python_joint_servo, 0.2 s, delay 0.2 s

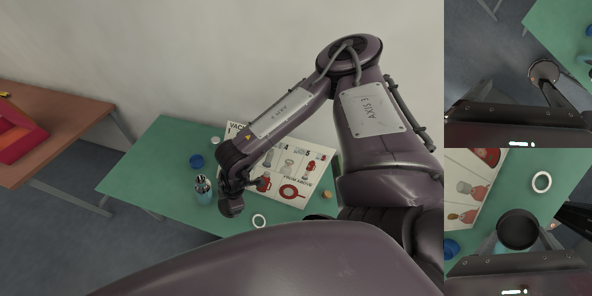R joints 107 27 -127 134 -59 -8 -78, 288 -109 111, 0 -1 -100, -100 3 0, 86. L joints 10 146 -9 100 -84 55 94, 339 476 469, 0 0 -100, 0 -100 0, 110. Torso joints 776. Base. Head -18 52. Camera 126 -21 680, 58 -19 -79, -31 -95 0
right.servo_j([1.867, 0.471, -2.214, 2.338, -1.027, -0.141, -1.365])
right.gripper.move(0.086)
left.servo_j([0.175, 2.551, -0.152, 1.753, -1.464, 0.962, 1.637])
left.gripper.move(0.110)
torso.move(0.776)
base.move(0.000, 0.000, 0.000)
head.move(-0.313, 0.908)

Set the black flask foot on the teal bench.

right.servo_j([1.640, 0.459, -2.244, 2.209, -1.004, -0.315, -1.496])
right.gripper.move(0.082)
left.servo_j([0.185, 2.535, -0.154, 1.770, -1.455, 0.946, 1.653])
torso.move(0.782)
head.move(-0.310, 0.908)
